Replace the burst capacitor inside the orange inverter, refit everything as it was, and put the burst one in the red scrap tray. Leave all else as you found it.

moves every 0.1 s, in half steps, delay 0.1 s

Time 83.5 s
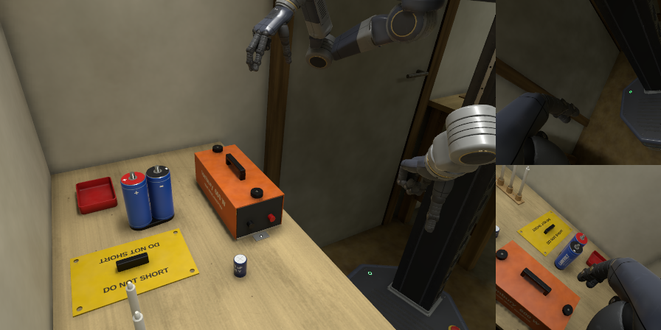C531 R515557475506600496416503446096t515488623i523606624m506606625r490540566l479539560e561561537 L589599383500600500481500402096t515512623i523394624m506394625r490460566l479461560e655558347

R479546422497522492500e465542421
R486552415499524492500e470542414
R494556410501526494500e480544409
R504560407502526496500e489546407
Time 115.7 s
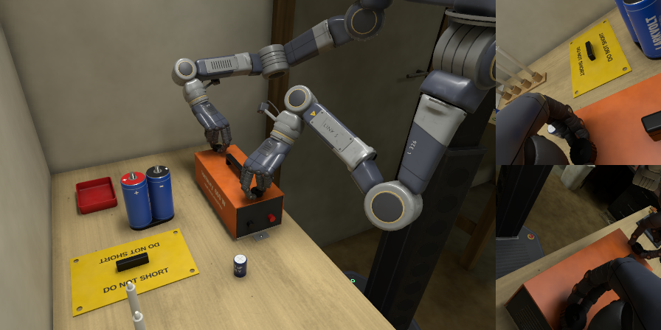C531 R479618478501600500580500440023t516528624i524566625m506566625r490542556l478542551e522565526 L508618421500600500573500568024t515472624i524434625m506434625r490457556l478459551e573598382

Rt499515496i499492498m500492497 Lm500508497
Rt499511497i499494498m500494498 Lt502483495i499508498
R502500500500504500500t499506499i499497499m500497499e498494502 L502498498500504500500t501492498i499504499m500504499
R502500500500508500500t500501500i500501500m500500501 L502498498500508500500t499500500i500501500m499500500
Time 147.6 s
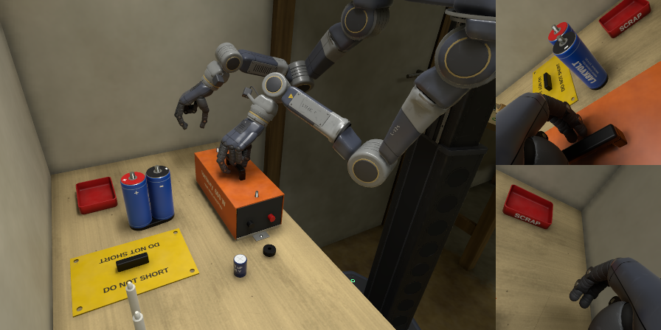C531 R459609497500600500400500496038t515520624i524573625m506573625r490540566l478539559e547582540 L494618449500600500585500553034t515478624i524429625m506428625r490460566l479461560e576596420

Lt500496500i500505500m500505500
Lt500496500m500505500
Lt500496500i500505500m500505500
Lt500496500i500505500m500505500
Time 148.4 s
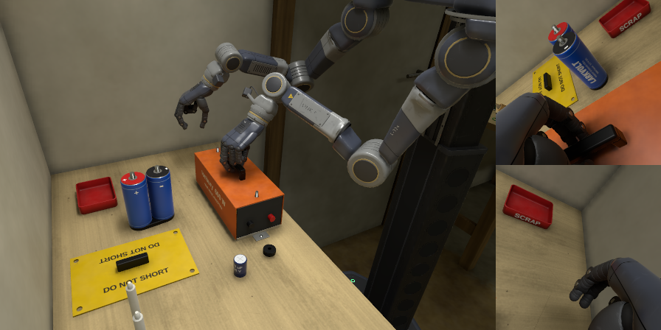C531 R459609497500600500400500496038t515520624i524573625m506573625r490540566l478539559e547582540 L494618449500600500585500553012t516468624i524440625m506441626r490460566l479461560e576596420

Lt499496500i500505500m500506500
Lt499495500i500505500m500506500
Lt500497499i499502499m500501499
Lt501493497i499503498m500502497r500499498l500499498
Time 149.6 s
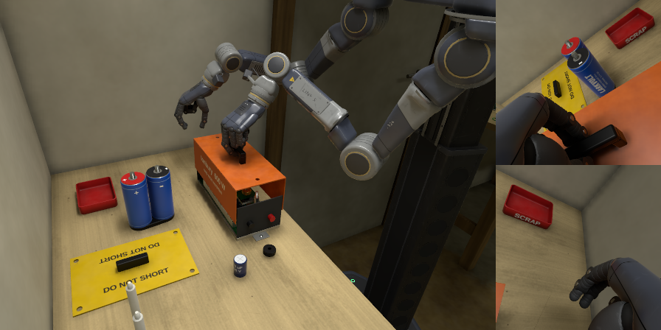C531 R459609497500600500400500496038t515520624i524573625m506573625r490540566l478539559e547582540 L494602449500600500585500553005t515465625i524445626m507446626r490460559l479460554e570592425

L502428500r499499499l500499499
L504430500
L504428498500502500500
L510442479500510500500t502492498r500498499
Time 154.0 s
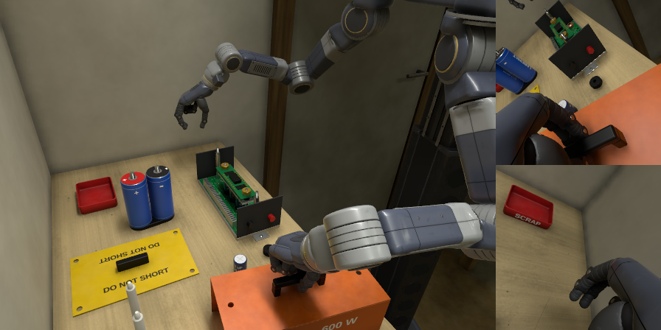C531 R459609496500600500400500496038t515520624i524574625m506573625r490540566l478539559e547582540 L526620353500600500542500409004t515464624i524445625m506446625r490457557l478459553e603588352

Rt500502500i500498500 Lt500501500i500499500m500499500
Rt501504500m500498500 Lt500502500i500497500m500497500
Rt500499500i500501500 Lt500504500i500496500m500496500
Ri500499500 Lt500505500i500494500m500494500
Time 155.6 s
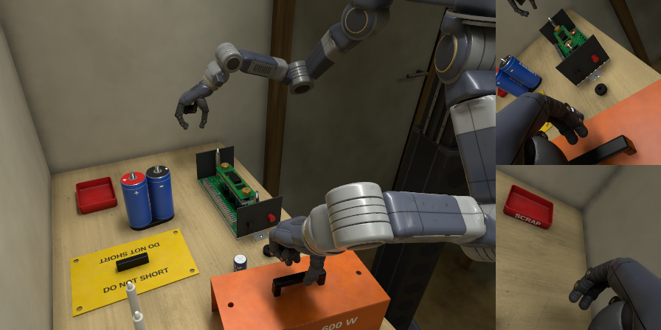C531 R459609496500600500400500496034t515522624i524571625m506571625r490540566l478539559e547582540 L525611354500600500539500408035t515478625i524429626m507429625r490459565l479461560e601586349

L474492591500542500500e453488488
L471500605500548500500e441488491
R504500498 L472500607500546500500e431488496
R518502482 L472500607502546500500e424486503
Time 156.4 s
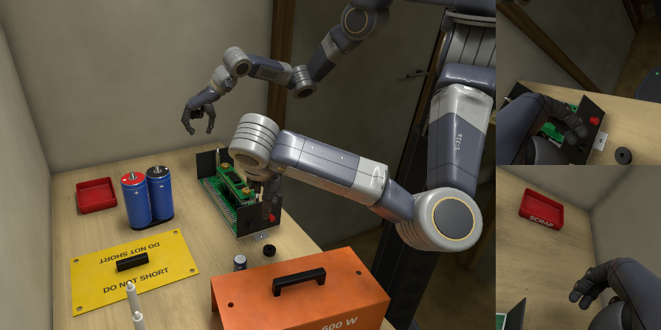C531 R468611486500600500400500496034t515522624i524571625m506571625r490540566l478539559e550586536 L512609400500600500469500405035t515478625i524428626m507429625r490460566l479461560e568578350

R558512434 L471500605502548502500
R558510434e506516473 L471498605500548502500
R558514436500502500500e504514474 L473504601500546502500
R551526443 L476522593500542502500
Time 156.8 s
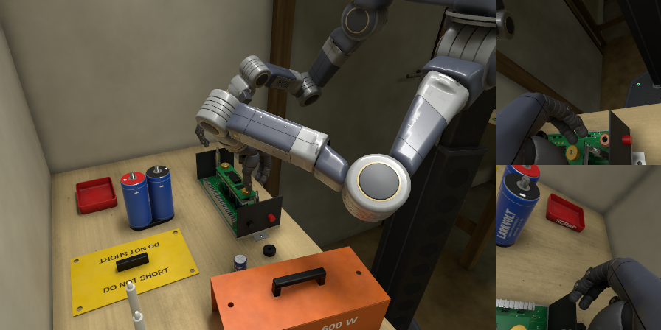C531 R481614471500600500400500497034t515522624i524571625m506571625r490540566l478539559e552591531 L505610423500600500437500422035t515478625i524428626m507429625r490460566l479461560e547570362

R540536456 L481540576500534500500
R522542478 L490556543502518500500
R507544493 L497562512
R504536498 L502554498500500502500
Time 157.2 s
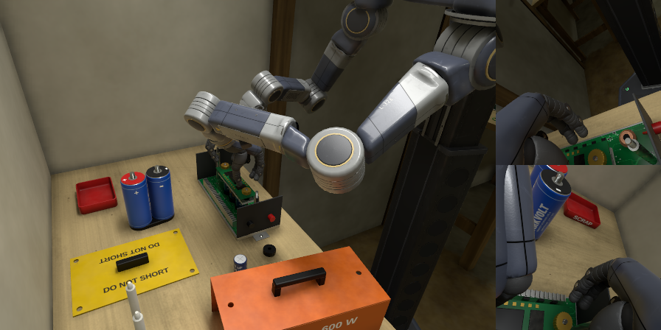C531 R486623465500600500400500497034t515522624i524571625m506571625r490540566l478539559e558595527 L502621433501600500425501433035t515478625i524428626m507429625r490460566l479461560e540570374

R504526498 L504538498
R502514500 L504518498
hold
L502498500
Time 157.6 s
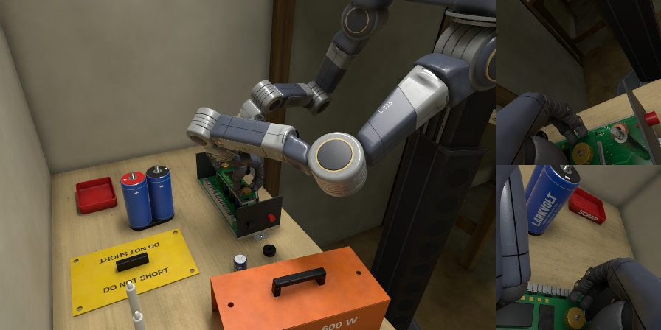C531 R486627465500600500400500497034t515522624i524571625m506571625r490540566l478539559e560596526 L502627433500600500425500433035t515478625i524428626m507429625r490460566l479461560e541572375

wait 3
R500498502
hold
L502498500
R502498500
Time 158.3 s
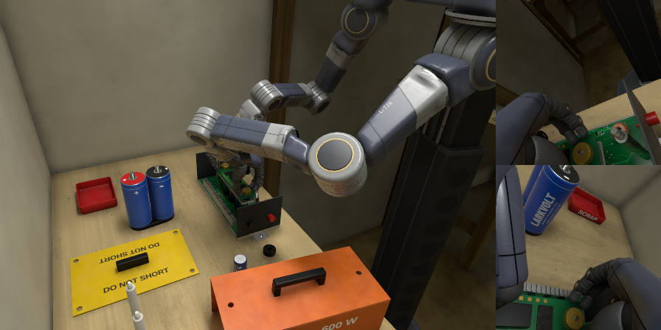C531 R486627465500600500400500497034t515522624i524571625m506571625r490540566l478539559e560595526 L502626433500600500426500433035t515478625i524428626m507429625r490460566l479461560e541572375

hold
hold
Re501502494
Re516512478
Re529520465
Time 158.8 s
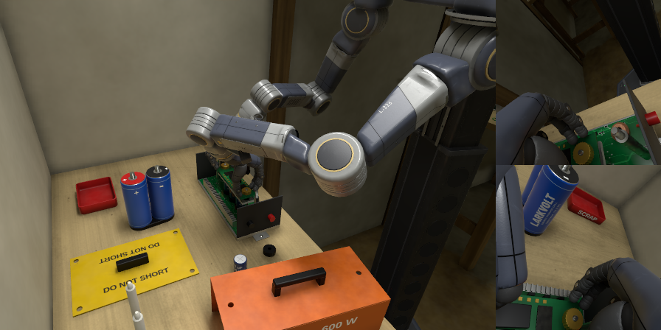C531 R486626465500600500400500497034t515522624i524571625m506571625r490540566l478539559e560596526 L502626433500600500426500433035t515478625i524428626m507429625r490460566l479461560e541572375

Re531520461
Re525516466
hold
hold
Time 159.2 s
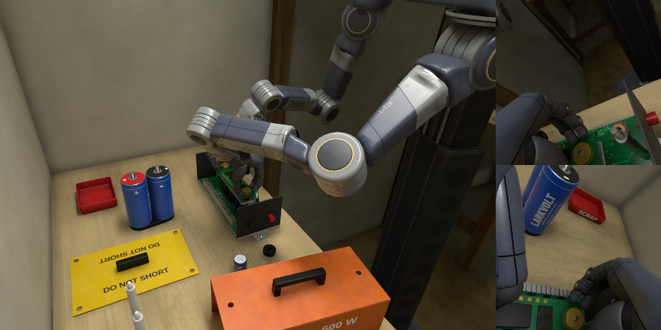C531 R486627465500600500400500497034t515522624i524571625m506571625r490540566l478539559e566600518 L502626433500600500426500433035t515478625i524428626m507429625r490460566l479461560e541572375

L502498502
hold
hold
Rt500503500i500497500m500496500 Lt500495500i500505500m500504500
Rt500509500i500491500m500495500 Lt500494500m500505500
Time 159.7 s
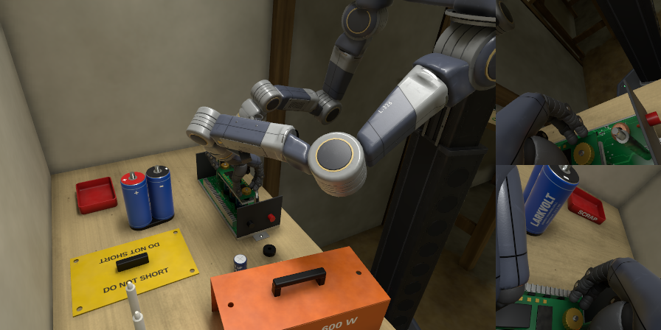C531 R486627465500600500400500497034t515522624i524571625m506571625r490540566l478539559e567600518 L502626433500600500426500433035t515478625i524428626m507429625r490460566l479461560e541572375

Ri500496500m500495500 Li500506500m500505500
Rt500503500i500496500m500495500 Lt500495500i500506500m500505500
Rt500503499m500498499 Lt500499500i500501500m500501500
Rt502522493i498489497m500490496r500500498l501500499 Lt501486496i499507498m499507497r500500499l500500499
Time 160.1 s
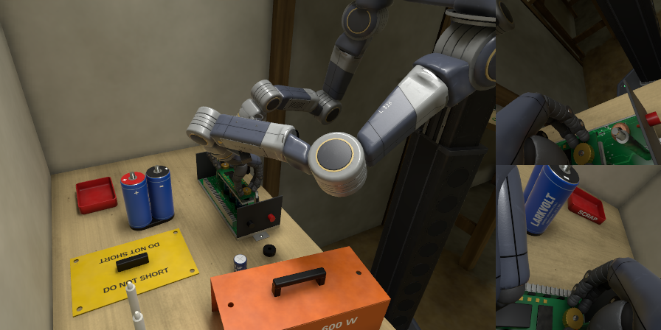C531 R486627465500600500400500497022t515528624i524565625m506565625r490540566l478539559e567600518 L502626433500600500426500433023t515472625i524435626m506435625r490460566l479461560e541572375

Rt505539481i497480492m499482491r500500497l501500497 Lt503472489i498512495m499512494r500500497l500500497
Rt507547472i497477489m499478488 Lt503468486i498515494m499514493
R500498502500492502500t507544475i497479491m499480489r500500497l501500497 L504498500500494500500t504468485i498515494m500514493r500500497l501500497e501498494
R500498502500456500500t507542477m501479490r500500497 L504498502500456500500t504466485i498516494m500516494r500500497e529518469
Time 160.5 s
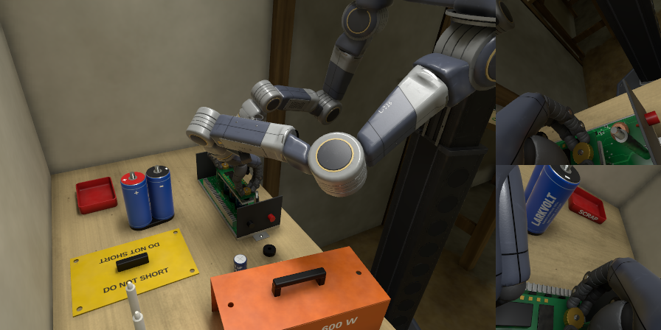C531 R486627465500600500400500497014t514532623i525560624m504562624r490540563l479539557e567600518 L502627433500600500426500433016t515469624i523438625m506438624r490460563l479461557e541572375

R500496500500416500500t506538481i494483493m503485493l500500498 L504498502500414500500t504468486m500515494l501499498
R502498498500394500500t504532486i496485495m497486494r500500497l500500498 L504498502502394500500t504471488i497513496m499513495r500500497l500500498
R504500498500388500500t502526490i498489496m495489495l500500498 L504500500502390500500t505475491i497510497m499511496l500500498e597562465
R502500500500386500500t500517494i499493498m498493497r500501497l500501498 L502500500500388500500t504482494i498506498m499508497r500499497l500500498
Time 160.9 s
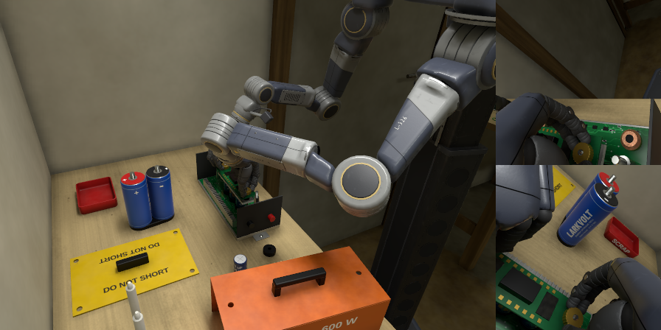C531 R486627465501600501416501446016t516531624i524561624m508562624r491540560l479539554e566598525 L502627433500600500470500405016t513469624i524439624m507437625r490460560l479460555e554580367

R500500500498386500500t499510497i499496499m500497499l500501498 L502500500500384500500t504487496i499505498m500506498l500499498
R502500500498386498500t498508498i499496499m501498500 L502500500500384502500t503491498i499504499m500504499r500499498l500499498
R502500500500386498500t498511497i499495498m501496499r499501499l500501499 L502500500500386502500m500505498
R502500498500388500500t498518494i499491497m500493497 L500498500500390500500t503487496i499507498m500507497r499499499l500499499
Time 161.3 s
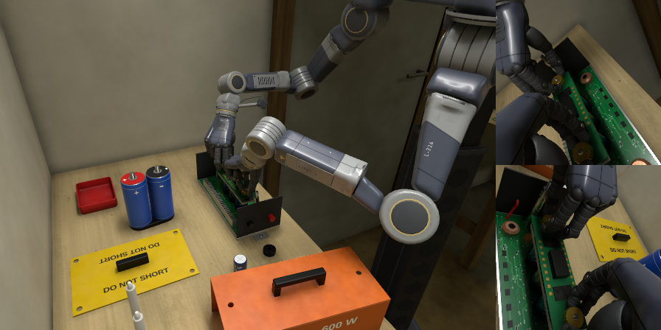C531 R486627466500600501486501401017t517531624i524563625m506563624r491541557l479540552e547584537 L502626433500600500553500415018t515469624i524437625m506436625r490459557l479460552e576594368

R502500498498392500500t499523492i498488496m500490496r499502499l500501500 L502500500498392500500t503484495i499508498m500508497
R502500498500394498500t499526490i498487496m500489495l500501500 L502500500498394500500t502482494i499509497m500509497r499499499
R502498498500396498500t500527489i497486495m500487495e421442429 L502500498498396500500t502480494i498510497r500499499e470500527
R502498498500396500500t500527489 L502500498498396500500t503481494m499510496
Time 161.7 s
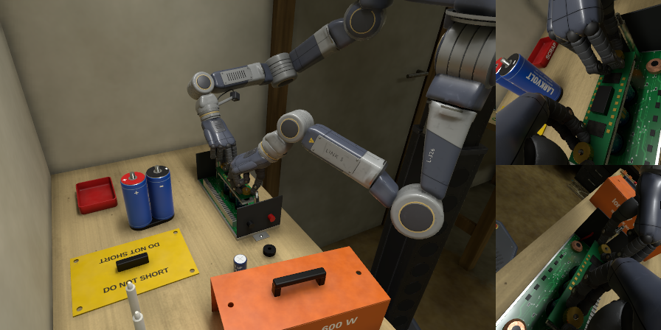C531 R486626466500600500570500429016t516531624i524562625m506562624r490543556l478542551e523569524 L502626434501600501600499490017t515469624i524438625m507437625r490458556l478459551e584601383

R502500498500392500500t500526490i498487496m499488496 L502500498498390500500t503482494i498509497
R502498498502398500500t499524491i498488496m499489496 L502498498498396500500t502483495m499508497
R504498498502438500500t499522492i498489496m499490496 L502498500500436502500t501484495i499508497
R504500498500478502500t498517494i498491497m500492496e493488485 Lm500506498
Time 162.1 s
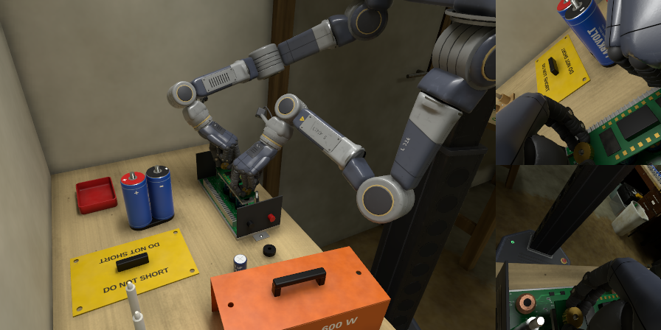C531 R486626465501600500600499495016t516531624i524562625m506562625r490543556l478542551e515561509 L502626434500600500579500561017t516469624i523438625m506438625r490457556l478459551e569597390

R504500500500496502500t497514496i499493498m500494498 L504498498t501485496i499507498
Rt497512496i499494498m501495498 L504498498500500500500
Rt498511496
Rt499508498i499496499m500496499 Lt501490497i499505498m500505498
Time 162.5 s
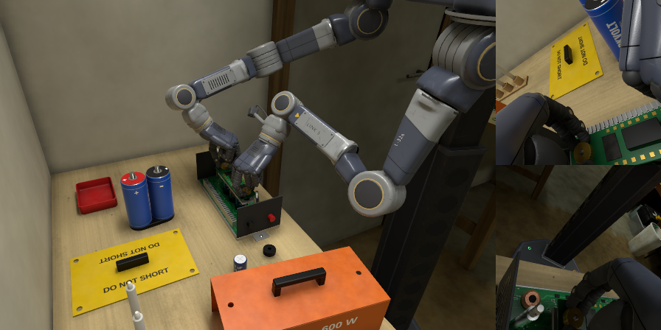C531 R486626466500600500600500500017t515531624i524562625m506563625r490543556l478542551e514560509 L502626434500600500577500564017t516469624i524438625m506437625r490457556l478459551e569597390

R504498498500504500500t500502500i500499500m499498500 L502500498500504500500t500497499i500502499m500501499
R504498498500518500500t500499500i500501500m499500500 L502500498500518500500t500501500i500499500m500499500
R504500498500558502500t500498500i500502500m500502500 L504500498500560498500t500502500i500497500m500498500e541512466
R504502498500596502500t500497500i500504500m500503500 L504500498500596498500t500503500i500496500m500496500
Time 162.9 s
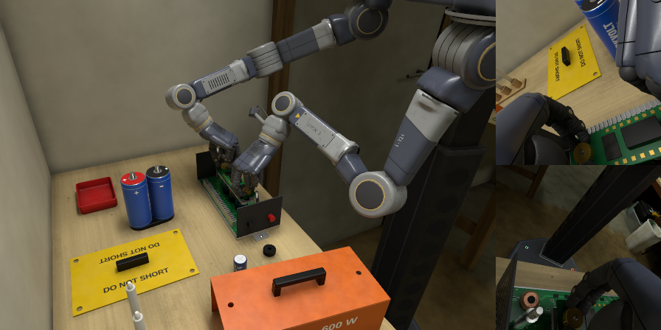C531 R486626466500600500600500494019t515529624i524563625m506563625r490543556l478542551e515561510 L502626433500600500580500560019t516471624i524437625m506437625r490457556l478459551e570597389

R502500500500608500500m500503500e552546584 L504498500500608500500
R502498502500606500500 L502498502502608502500
R502498502500606502500 L500498502502606502500r500501502l500501501e527498467
R502500500500606502500r500498503l500498503 L500498500502604502500t499500500r500500503l500500503
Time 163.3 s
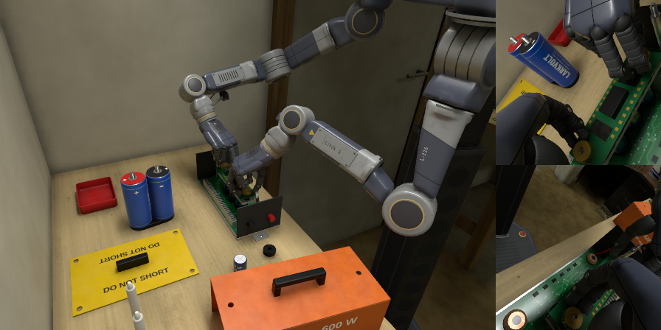C531 R486626465500600501560501420025t515526624i524567625m506567625r490543556l478542551e530574531 L502626433501600500597499478026t516474624i524433625m506433625r490457556l478459551e586600380

R502500500498606500500r500498506l500499503e589554546 L502498498500606502500r500501503l500501503
R504500500498606500500i499501500r500500504l500499504 L502500498500610500500r500502506l501502506
R504500498500610500500r500500503 L502500498502612500500
R502500498500614500500m501501500r500500502 L502498498502614498500r500500504l501501504
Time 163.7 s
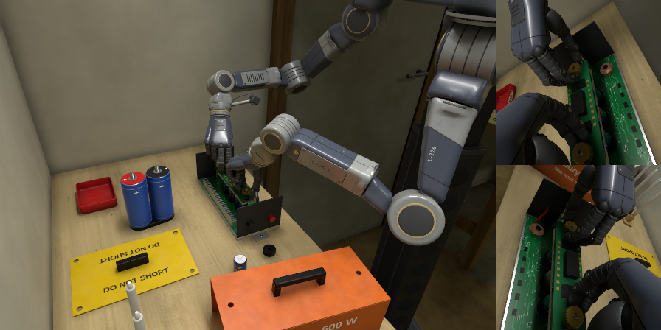C531 R486627466500600500493500400025t515526624i524566625m506567625r490541561l478541554e545583538 L502627433500600499559499419026t515474624i524433625m506433625r490459560l478460555e577595369

R502498498500612500500r500500502l501500502 L502498498502614498500r500500502
R502498498500610500500r500500502 L500498500502612500500i500499501r500500502
R502500500500610502500r500500502 L500498502502610500500
R502500502502610500500l500500501 L502498502500610500500
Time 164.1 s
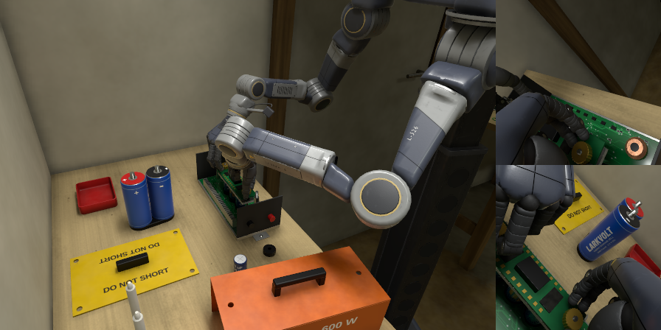C531 R486626465500600499415500448026t515526624i523567625m507568625r490541564l478540557e567598524 L502627433500600500468500405026t515474624i524433625m506433625r490460565l479461559e550578368

R504500502502590500500r500500501 L502496500500588500500e426444551
R504502500502546502500r500499501l500499501 L500496500500544500500
L502498500500512500500
Rr500500501 L504500500
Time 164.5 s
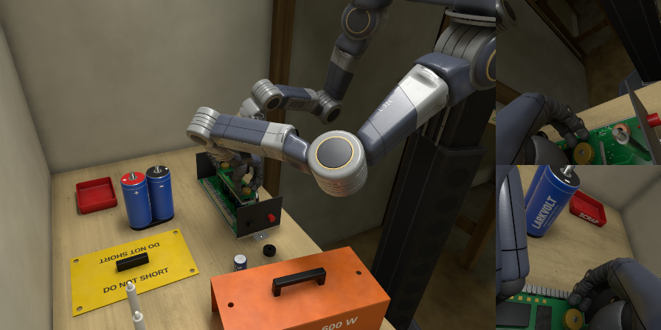C531 R485626465499600499400499497027t515526624i523567625m507568625r490540565l478540558e568600517 L502626433500600500426500433027t515474624i524432626m506433625r490460565l479461559e541570374

Rr500500501l501500501 Ll500500501
hold
hold
L500502500
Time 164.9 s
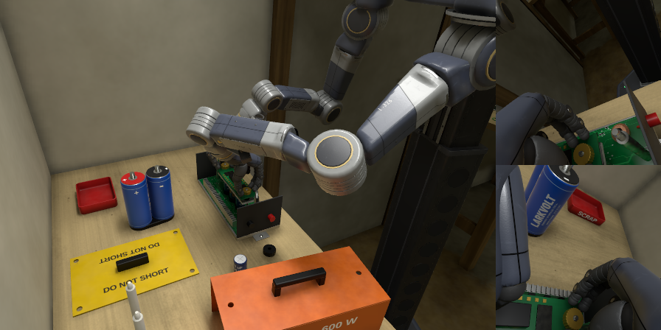C531 R486626465499600500400499497027t515526624i523567625m507568625r490540566l479540559e567600518 L502626433500600500426500433027t515474624i524432626m506433625r490460566l479461560e541570374

R504502502
hold
Li500500499
R502500500
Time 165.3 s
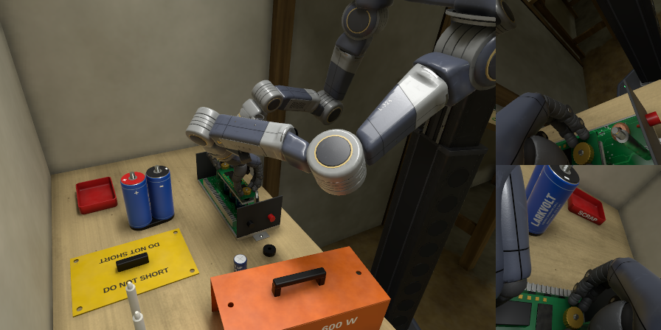C531 R486627465499600500400499497026t515526624i523567625m507568625r490540566l479540559e568600517 L502626433500600500426500433026t515474624i524432625m506433625r490460566l479461560e541570374

Rt500502500i500497500m500496500 Lt500496500i500505500m500502501
Rt500504500i500496500m500495500 Lt500495500i500504500m500504500
Rt500504500i500496500 Li500504500
Rt501512497i500495499m499495498r500500499 Lt501489497i499504499m500504498l500500499
Rt503525491i498489496m499488494r500500497l500500498 Lt502479493i498508497m500508496r500500497l501500497
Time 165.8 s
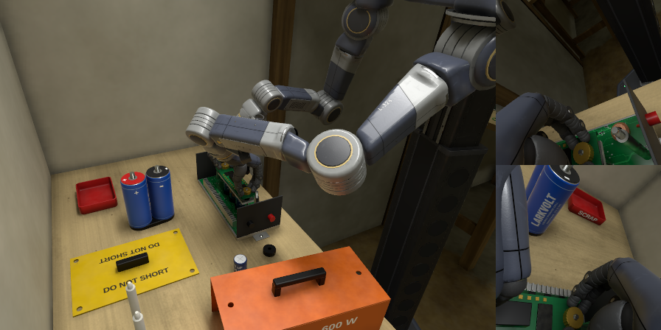C531 R486627465500600500400500497019t515530624i524563625m507564625r490540566l479540559e568600517 L502626433500600500426500433019t515470625i524437625m506436625r490460566l479461560e541570374

Rt504531487i498486495m499485493 Lt502474490i498511496m500511495
R502498500500496500500t504529488m499486494r500500497l501500497 L504498502500496500500t502476491r500500497l501499497
R500498500500460498500t504529488i498486495m499485494r500500497e498494522 L504498502500460502500t503475491i498511497m499511496r500500497l501499497
R500498500500418498500t503527489i498487495m500487494l501501498e492484549 L504498502500418502500t503476491
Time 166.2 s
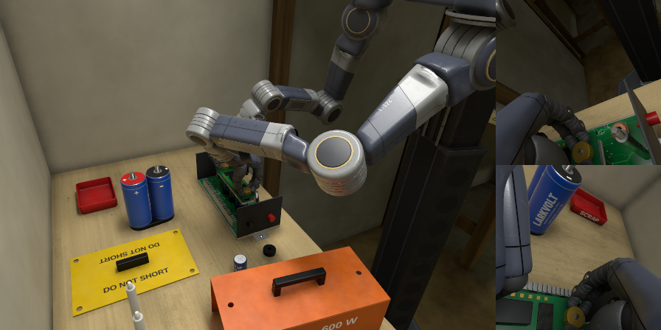C531 R486627465501600500401501484015t516531624i523562625m505562624r490540562l479540556e568600519 L502627433500600499434499424017t515468624i524437625m506437624r490460562l479460556e543572372

R502498500500398500500t501523492i499490497m501490496r500500497l500500498 L504498500502398500500t502478492i498510497m500510496r500500497l500500498
R502500500500394500500t500515495i499494498m501494498l500500498 L504500500502394500500t502481493i499508497m500508497r500500497l500500498
R502500500498392500500t499507498i499498499m500498499r500501497l500500498 L502500502500392500500t502485495i500506498m500506498l500500498
R502500500498390500500t498505499i499499500m500499500r500501497l500501498 L502500502500392500500t502487496i500505498m500505498r500499498l500499498
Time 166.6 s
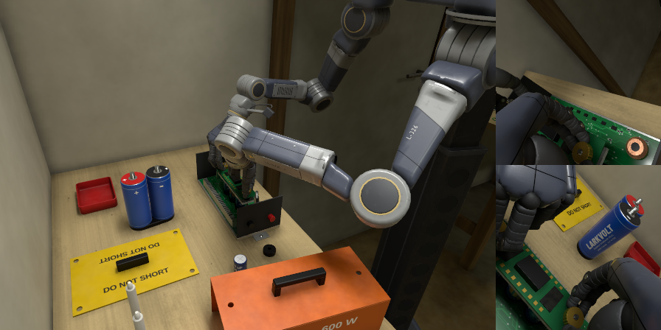C531 R486627466501600501434501425017t516531624i524562625m506562625r490540560l479540554e562594531 L502627433500600500498500400017t514469624i523438625m506437625r490460559l479460553e558582364

R502500500498390498500t499507498i500497499m500497499 L502500500500390500500e592556520
R502500500500390498500t499514496i499494499m500494498r500501499l500501499 L502498500500388500500
R502500498500390498500t501522492i499490497m500490496r500502499 L502498500500390500500t502484495i498507498m500508497r499499499l500499499
R502500498498390498500t501525491i498488496m499488495 L502498500500392502500t503481494i498508498m500509497
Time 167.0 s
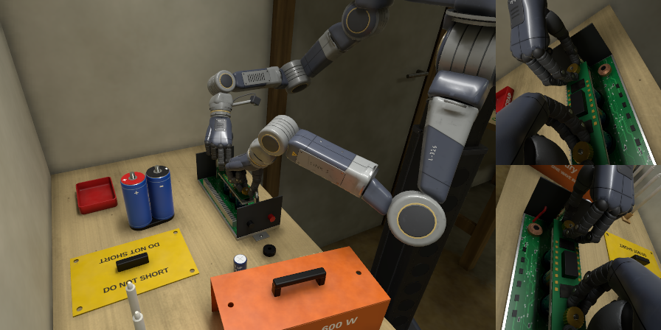C531 R486627466500600501521501402017t515531624i524563625m506563625r490542557l478541552e537578536 L502626433501600501579500439017t515469624i524437625m506437625r490459557l479459552e582597373

R502500498498392500500t501524491i498489496m499489495l500500499 L502500500498394500500t503480493r500499499
R504498498500394500500t501523492m500490496e419442429 L502500500498394500500r500498499
R504498498500392500500t500521493i499490497r499501499 L502500498498392500500t502483495m500508497
R502500498500388500500t500520493i499491497m500491497 L502500498498388500500t502484495i499507498
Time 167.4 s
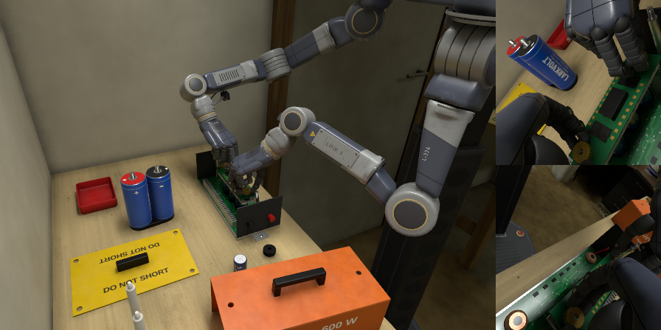C531 R486627466500600500586500449016t515531624i523562625m506562625r490543556l478541551e520566521 L502626433500600501599500516017t515469624i524437625m506437625r490457556l478458551e582600384

R504498498500392500500t500518494i499492498m500492497 L500498498498390500500t502485495m499507497e397472536
R504498500502428500500t499515495i499493498m500494498 L502498500498428500500t501486496i499506498m499506498
R504498500502472500500t499514496i499494498 L502498498498472500500
Rt499511497m500495498 Li499505498
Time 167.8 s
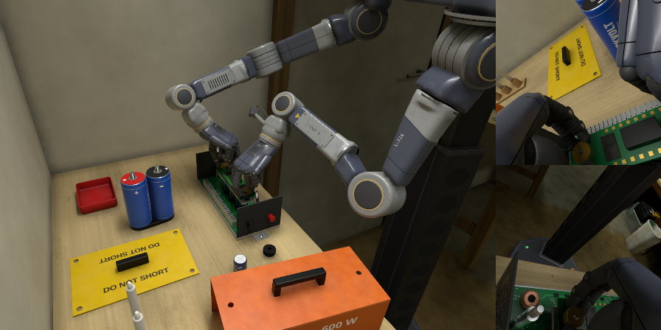C531 R486626465500600500600500499017t515531624i524563625m507563625r489543556l478541551e515560510 L502626434499600500577500564017t515469624i524438625m506437625r490457556l478458551e569597389

Ri498495499 Lm500505498
Rt499511497 L502498498
Ri499496499
R504498498t500510497m500496498
Rt500509498i500496499m500496499
Rm500497499 Lt502485495i499506498m500506497
Rt500511497m500496499
Rt499510498
Rt499509498i499497499m500497499 Lt502481494i498508498m500508497
R504498498500502500500t500505498i499498499m500498499 L502498498502502500500t501489497i499504499m500504499
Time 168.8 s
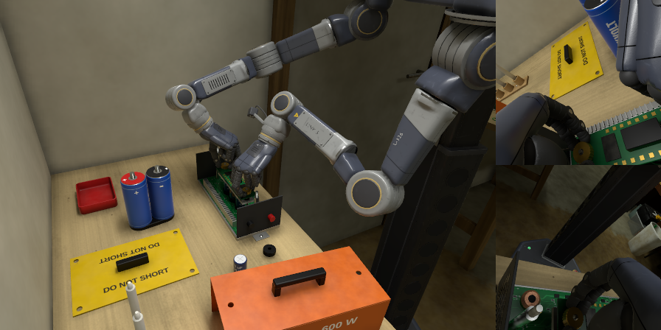C531 R486626465500600500600500499018t515530625i524562625m507563625r489543556l478541551e515560509 L502626434500600500577500564017t515469624i524438625m506437624r490457556l478458551e568596389

R504498498500506500500t500501500i500499500m500499500 L502498498502506500500t500499500i500501500m500501500
R504498498500528500500t500499500i500501500m500501500 L502498498500528500500t500501500i500499500m500499500
R504498498500570500500t500498500i500503500m500503500e521520552 L502500498500572500500t500502500i500497500m500497500
R504500500500600502500t500497500i500504500m500504500 L504500498500602500500t499502500
